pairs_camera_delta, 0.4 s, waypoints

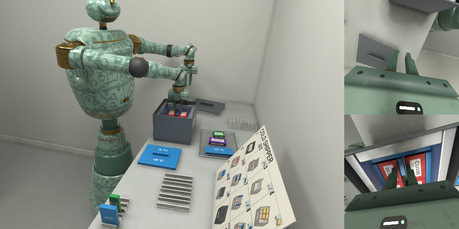R 34 -29 1229, -1 90 44, 97 11 -20, 24. L 102 -205 1364, -3 90 44, -97 -13 20, 21. Base. Camera 1498, 2 -90 -44

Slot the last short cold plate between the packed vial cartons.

R: position x=+0 y=-56 z=-34 rotation rx=-0.7 ry=-0.5 rz=+0.3 | L: position x=-1 y=+0 z=-1 | base forward=+0 left=+0 turn_left=+0.0
